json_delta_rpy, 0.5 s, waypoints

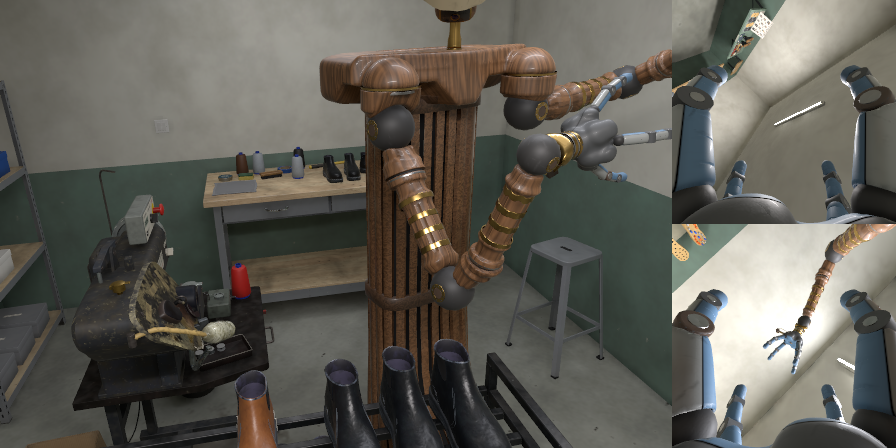R 510 103 1577, -9 100 4, -8 -5 100, 195, tips 0 -110 179, 109 0 179, 0 109 179, -109 0 179. L 662 441 1780, 75 -66 0, 66 75 -4, 195, tips 0 110 179, 110 0 179, 0 -110 179, -110 0 179. Base. Camera 1268 -985 1823, -84 41 -36, 45 89 -4

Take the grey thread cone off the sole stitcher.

{"right": {"position": {"x": 42.0, "y": -39.7, "z": -2.9}, "rotation": {"roll": -24.7, "pitch": -2.3, "yaw": -7.2}, "thumb": {"thumb_x": 0.0, "thumb_y": 0.1, "thumb_z": 0.0}, "index": {"index_x": -0.1, "index_y": 0.0, "index_z": 0.0}, "middle": {"middle_x": 0.0, "middle_y": -0.1, "middle_z": 0.0}, "ring": {"ring_x": 0.1, "ring_y": 0.0, "ring_z": 0.0}}, "left": {"position": {"x": 0.0, "y": -0.1, "z": 0.0}, "rotation": {"roll": 0.0, "pitch": -0.1, "yaw": 0.0}}}
